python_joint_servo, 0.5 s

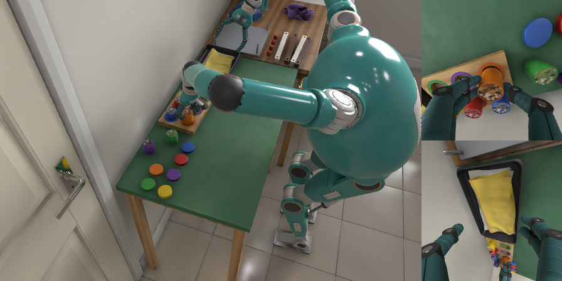R joints 110 98 -85 118 97 -49 -131, 533 -271 137, 40 32 -86, -92 14 -38, 100, tips 0 -59 146, 12 58 147, -12 57 147. L joints 134 61 -117 100 -76 51 125, 564 151 69, 18 -10 -98, 43 91 -1, 34, tips 0 26 145, 12 -25 146, -12 -25 146. Torso joints 389. Base. Camera 181 1010 1009, 21 -62 -76, -94 -33 1
right.servo_j([1.912, 1.712, -1.479, 2.056, 1.699, -0.854, -2.289])
right.gripper.move(0.100)
right.move_thumb(0.000, -0.059, 0.146)
right.move_index(0.012, 0.058, 0.147)
right.move_middle(-0.012, 0.057, 0.147)
left.servo_j([2.336, 1.064, -2.038, 1.753, -1.333, 0.899, 2.174])
left.gripper.move(0.034)
left.move_thumb(0.000, 0.026, 0.145)
left.move_index(0.012, -0.025, 0.146)
left.move_middle(-0.012, -0.025, 0.146)
torso.move(0.389)
base.move(0.000, 0.000, 0.000)

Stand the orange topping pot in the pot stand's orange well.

right.move_middle(-0.012, 0.058, 0.147)
left.servo_j([2.309, 1.051, -2.045, 1.749, -1.358, 0.872, 2.189])
left.gripper.move(0.019)
left.move_thumb(0.000, 0.011, 0.140)
left.move_index(0.012, -0.013, 0.143)
left.move_middle(-0.012, -0.013, 0.143)
